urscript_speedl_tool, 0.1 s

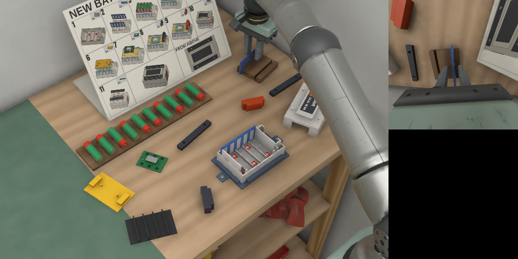R 163 1013 1174, 0 100 0, -77 0 64, 24. Base. Camera 1065, 0 75 66, 100 0 0

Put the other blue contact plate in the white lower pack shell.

speedl(in_tool([0.001, 0.000, 0.005, 0.00, 0.00, 0.00]), a=5)
rq_move(254)
set_base([0.000, 0.000, 0.00])
